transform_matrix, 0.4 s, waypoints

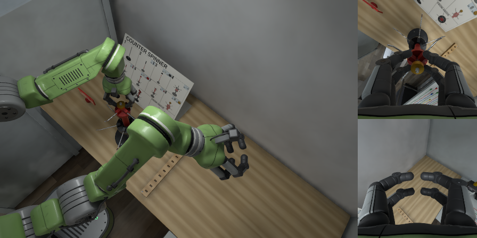R 549 -567 1400, 47 -67 -58, -82 -57 0, 11, tips 19 -14 130, 18 14 130, -18 14 131, -18 -14 131. L 591 -131 1157, -1 0 -100, 48 -88 0, 21, tips 18 18 146, 18 -19 147, -18 -21 147, -18 22 147. Base. Camera 306 -495 1938, 40 17 -90, 54 -84 8
right matrix: 0.330 -0.820 0.467 0.549 -0.471 -0.572 -0.671 -0.567 0.818 0.002 -0.576 1.400; gripper: 0.011; thumb: 0.019 -0.014 0.130; index: 0.018 0.014 0.130; middle: -0.018 0.014 0.131; ring: -0.018 -0.014 0.131
left matrix: 0.878 0.478 -0.006 0.591 0.478 -0.878 0.000 -0.131 -0.006 -0.003 -1.000 1.157; gripper: 0.021; thumb: 0.018 0.018 0.146; index: 0.018 -0.019 0.147; middle: -0.018 -0.021 0.147; ring: -0.018 0.022 0.147
base: 0.000 0.000 0.000

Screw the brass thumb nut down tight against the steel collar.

right matrix: 0.327 -0.825 0.461 0.549 -0.477 -0.565 -0.673 -0.567 0.816 0.000 -0.578 1.400; thumb: 0.019 -0.013 0.130; index: 0.018 0.013 0.130; middle: -0.018 0.013 0.130; ring: -0.018 -0.014 0.130
left matrix: 0.910 -0.414 -0.002 0.592 -0.414 -0.910 0.000 -0.147 -0.002 0.001 -1.000 1.158; thumb: 0.018 0.019 0.146; middle: -0.018 -0.012 0.144; ring: -0.018 0.012 0.144
